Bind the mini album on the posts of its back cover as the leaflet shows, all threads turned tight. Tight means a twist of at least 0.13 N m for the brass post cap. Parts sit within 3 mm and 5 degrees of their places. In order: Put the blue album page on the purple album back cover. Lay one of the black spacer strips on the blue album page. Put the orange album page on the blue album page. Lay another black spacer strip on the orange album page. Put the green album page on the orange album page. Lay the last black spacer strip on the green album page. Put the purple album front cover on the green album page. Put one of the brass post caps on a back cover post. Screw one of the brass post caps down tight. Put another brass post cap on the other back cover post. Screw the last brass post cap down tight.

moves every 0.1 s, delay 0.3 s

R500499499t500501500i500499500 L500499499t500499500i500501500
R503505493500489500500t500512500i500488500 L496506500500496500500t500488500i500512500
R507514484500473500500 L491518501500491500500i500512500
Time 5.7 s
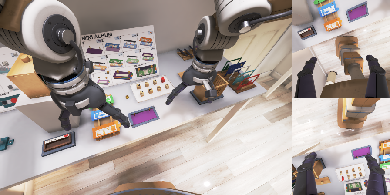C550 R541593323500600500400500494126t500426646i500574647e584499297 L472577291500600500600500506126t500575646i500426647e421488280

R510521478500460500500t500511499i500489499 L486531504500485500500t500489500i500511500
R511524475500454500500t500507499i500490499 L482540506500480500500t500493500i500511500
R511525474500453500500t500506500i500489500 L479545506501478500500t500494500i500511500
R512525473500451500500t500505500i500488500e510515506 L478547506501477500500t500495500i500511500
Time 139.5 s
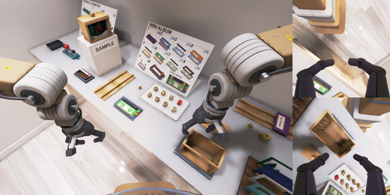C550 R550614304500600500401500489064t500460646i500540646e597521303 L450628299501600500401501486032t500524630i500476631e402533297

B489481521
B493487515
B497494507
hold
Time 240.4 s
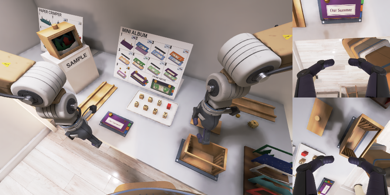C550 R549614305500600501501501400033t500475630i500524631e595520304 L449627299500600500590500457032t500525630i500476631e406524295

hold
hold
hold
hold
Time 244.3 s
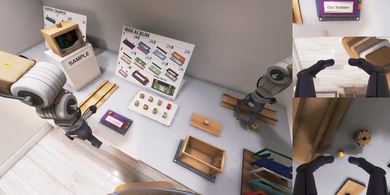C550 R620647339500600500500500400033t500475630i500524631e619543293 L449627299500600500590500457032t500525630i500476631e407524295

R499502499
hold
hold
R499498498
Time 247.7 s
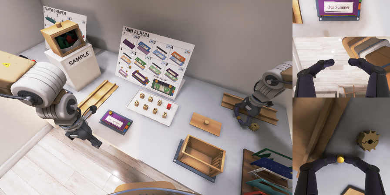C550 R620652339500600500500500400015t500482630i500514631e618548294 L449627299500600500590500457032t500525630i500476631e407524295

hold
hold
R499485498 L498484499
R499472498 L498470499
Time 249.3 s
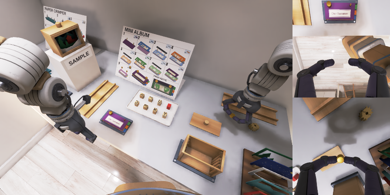C550 R594628326501600500555500416013t500484630i500513630e623530290 L448614299500600500590500457032t500525630i500476631e404514290

R450484476500469500500
R450483475499469501500
R451484476499469501500e462486517
R455485478499472500500
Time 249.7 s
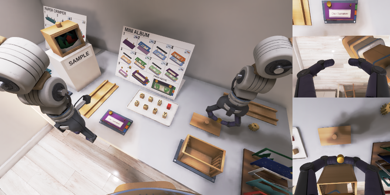C550 R574621317501600501586500449013t500484630i500513630e615526295 L448614299500600500590500457032t500525630i500476631e404514290

R466489483500479500500
R479492489500487501500
R489495494499493501500
R494497496499496501500
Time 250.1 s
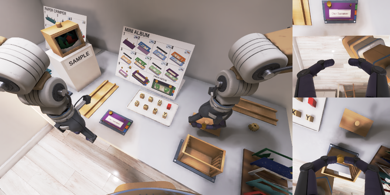C550 R555616308501600501599499490013t500484630i500513630e601520302 L449614299500600500590500457032t500525630i500476631e404514290

hold
hold
hold
hold
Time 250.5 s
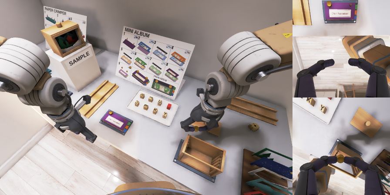C550 R549614305500600500600500503013t500484630i500513630e595519304 L449614299500600500590500457032t500525630i500476631e404514291

hold
R502499499
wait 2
R500499499
hold
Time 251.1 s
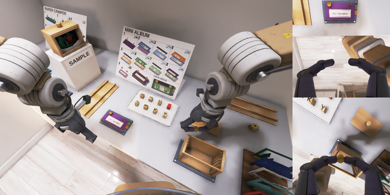C550 R549614305500600500600500503013t500484630i500513630e596519303 L449614299500600500590500457032t500525630i500476631e404514290

hold
B502505495
B505515485
B508526474
B512536464
B516545455
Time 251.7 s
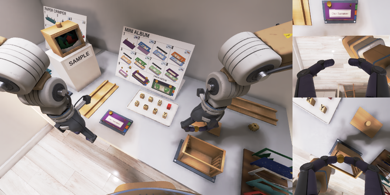C550 R549614305500600500600500503013t500484630i500513630e595519304 L448614299500600500590500457032t500525630i500476631e403514291

B519552447
Ri500492496 B521559440
B523563436
B524564435
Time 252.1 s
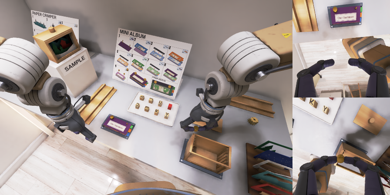C550 R548614305500600500600500503013t500484630i500513630e595519304 L448614299500600500590500457032t500525630i500476631e403514291

B524565434
B523564435
B522562437
B520556443
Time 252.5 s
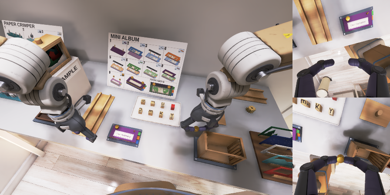C550 R549614305500600500600500503013t500483630i500513630e596519304 L449614299500600500590500457032t500525630i500476631e404514291

B518549451
B514541460
B511532469
B507520479
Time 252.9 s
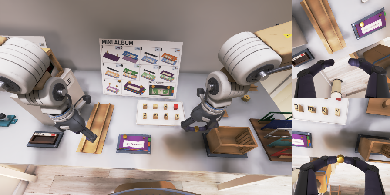C550 R549614305500600500600500503013t500483630i500513630e597519303 L449614299501600500590499457032t500525630i500476631e405514291

B503509490
hold
hold
hold
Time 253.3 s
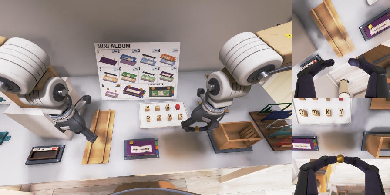C550 R550614304500600500600500503013t500483630i500513630e598519303 L449614299501600500590499457032t500525630i500476631e406514290

hold
hold
hold
hold
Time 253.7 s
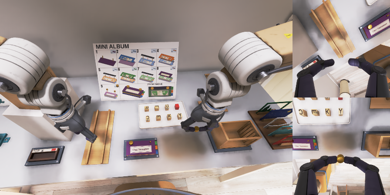C550 R549614305500600500600500503013t500483630i500513630e595519304 L448614299500600500590500457032t500525630i500476631e404514291

R488507499500488500500 L511506501494484497500
R475516499500476500500 L521513503488468495500
R463524500500465500500 L525518505485460493500
R457527500501459500500 L526519504485458493500
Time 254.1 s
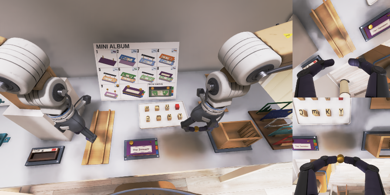C550 R549614305500600500600500503013t500483630i500513630e596519303 L449614299501600500590500457032t500525630i500476631e404514290

R452530499501455500500 L528519503484456492500
R453530498501454501500 L528519502484455492500
R456529499500457501500e452518499 L527519503484456492500
R460528499500460501500e454516495 L528519503484456492500
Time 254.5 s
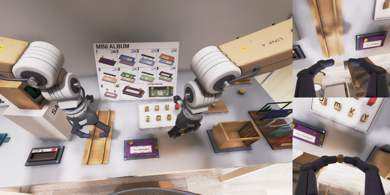C550 R535623305500600500589500547013t500483630i500513630e580525308 L458621300513598484599488508032t500525630i500476631e405525294

R469524500501469501500 L529519503484455492500
R480518499501480501500 L528519502485455492500e487536490
R490510499501490501500 L529518502489455493500
R496506499501495501500 L529517501492457495500
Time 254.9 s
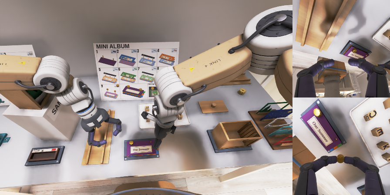C550 R517636305501600499545500589013t500483630i500513630e560533308 L471629302536590477573488568032t500525630i500476631e403540294

L523516500496467497500
L516515499500477498500
L510514499501486499500
L506512499501492500500
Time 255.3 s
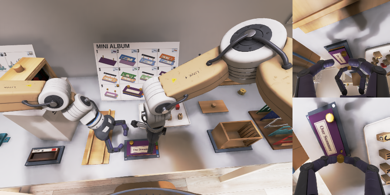C550 R511642305501600500526500596013t500483630i500513630e553537306 L483637304555583491517500599032t500525630i500476631e399554290

L503508499501497500500
L502505498501498500500
hold
R501499498
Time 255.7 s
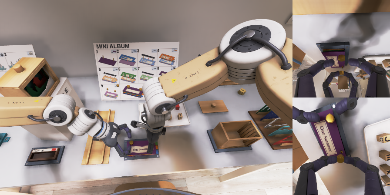C550 R511642305500600501526499597013t500483630i500513630e553537306 L487643304557582503493501600032t500525630i500476631e399562288

hold
hold
hold
hold
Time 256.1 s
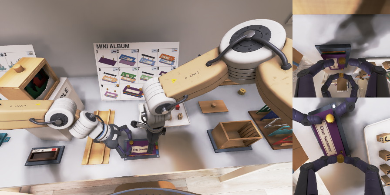C550 R511642305500600501526499596013t500483630i500513630e553537306 L488645304557582505491500600032t500525630i500476631e399564287

hold
L502499500
hold
L502498499
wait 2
L501499499
L501502499
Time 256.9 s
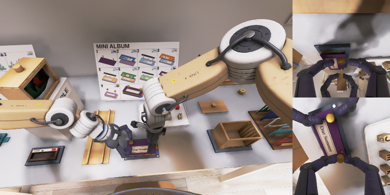C550 R511642305500600501526500597013t500483630i500513630e553537306 L488645304557582505492500600032t500525630i500476631e400564287

L501504499
L501505499
L500506499
L500506499
Li500499503
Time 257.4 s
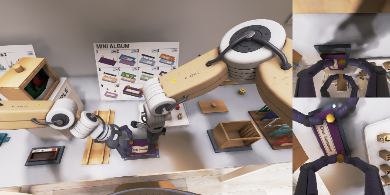C550 R511642305500600501526499597013t500483630i500513630e553537306 L488646304557582505492500600032t500525630i500476630e400564287

hold
Li500498504
Li500498505
Li500497506
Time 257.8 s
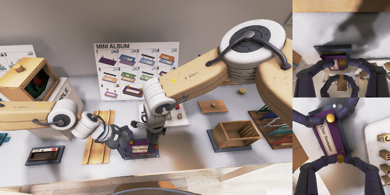C550 R511642306500600501526499597013t500483630i500513630e553537307 L488647304558582504492501600031t500525630i500477628e400565288

hold
R499500501 L499505500i500497506
R498501502 Li500497506
R497502502 Li500497507
R497502502 Li500496507
R498502501 L499505500i500496507
R499502501 Li500496507
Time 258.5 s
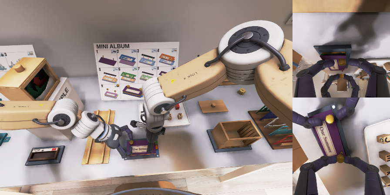C550 R510642306500600500526500597013t500483630i500513630e552538307 L488646305558582504492501600031t500525630i500477628e400565288

R500501500 L500505499i500496507
R501501500 L500504499i500495507
R501501499
R501501499
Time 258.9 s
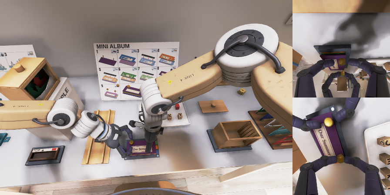C550 R509644307500600500526500597013t500483630i500513630e551539306 L488646305558582504492501600032t500525630i500476630e400564288

R501501499
R501501499
R501501499 Li500494506
R501501499 L501504499
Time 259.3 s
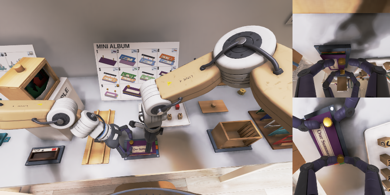C550 R509645307500600500526499597013t500483630i500513630e551540306 L488646305558582504492501600032t500525630i500477631e400564288

R500502499
R501498499 Li500494505
hold
hold
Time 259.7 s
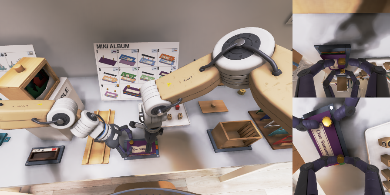C550 R509646307500600501526499597013t500483630i500513630e551540306 L488646305557582504492501600032t500525630i500477631e400564288

R500499499 Li500494505
hold
hold
R500498499500503500500i500490495
R500498498500522500500t500506496i500489494 Li500493504
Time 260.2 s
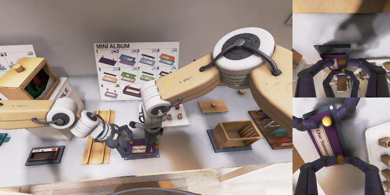C550 R509646307500600501526499597013t500483630i500513630e551540306 L488646305557582504492501600032t500525630i500476631e400564288

R500499498500544500500t500507496i500488494
R500499498500556501500
R500499498500558501500
R500499498500558500500
R499498498500558500500 L501505498
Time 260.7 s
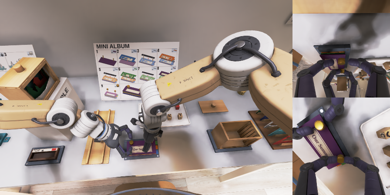C550 R509646307500600500553499585012t500484630i500513630e552542306 L488646305557582504492501600033t500525630i500476631e400564288

R499498498500558500500 Li500494505
R499499499500558500500
R499499499500557500500
R499499499500558500500e501505499
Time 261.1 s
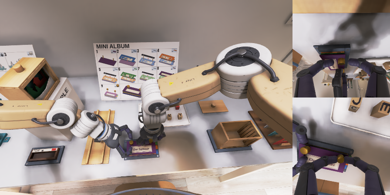C550 R509646306500600500598500519012t500484630i500513631e555548306 L488646305557582504492500600033t500525630i500476630e400564288

R499499500500559500500e500503499
R499499500500558500500e499501499
R500499500500557500500e499498500
R500499500500557500500e499499500
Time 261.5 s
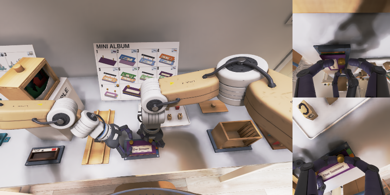C550 R509646306500600500581500441012t500484630i500513631e556553306 L488646305557582504492501600032t500525630i500476630e400564288

R500499500500557500500e499499500
R501499500500558500500e500500500
R501499500500557500500e499499500 Li500494506
R501499500500558500500
